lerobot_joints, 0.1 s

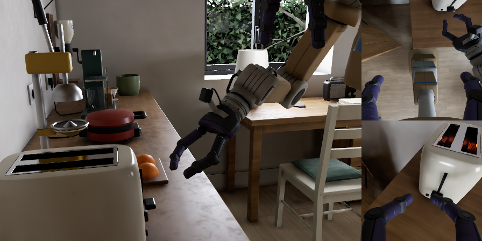R joints 18 24 -41 111 -14 -57 133, 479 -114 163, 73 32 -60, 40 -92 0, 29, tips 0 -23 146, 0 22 147. L joints 138 -10 -112 81 -65 51 -86, 347 13 404, 0 0 -100, 0 -100 0, 126, tips 0 75 146, 0 -74 147. Torso joints 698. Camera 599 473 412, -19 -95 -25, -98 20 -2
{"right_j1.pos": 17.7, "right_j2.pos": 23.9, "right_j3.pos": -40.6, "right_j4.pos": 111.3, "right_j5.pos": -13.5, "right_j6.pos": -57.4, "right_j7.pos": 132.7, "right_grip.pos": 23, "right_thumb_x.pos": 0.0, "right_thumb_y.pos": -22.7, "right_thumb_z.pos": 146.2, "right_index_x.pos": 0.0, "right_index_y.pos": 22.4, "right_index_z.pos": 147.1, "left_j1.pos": 138.0, "left_j2.pos": -10.2, "left_j3.pos": -112.2, "left_j4.pos": 81.5, "left_j5.pos": -65.3, "left_j6.pos": 51.1, "left_j7.pos": -86.4, "left_grip.pos": 100, "left_thumb_x.pos": 0.0, "left_thumb_y.pos": 74.6, "left_thumb_z.pos": 146.0, "left_index_x.pos": 0.0, "left_index_y.pos": -74.1, "left_index_z.pos": 146.5, "t1.pos": 697.5}

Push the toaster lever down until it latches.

{"done": true}
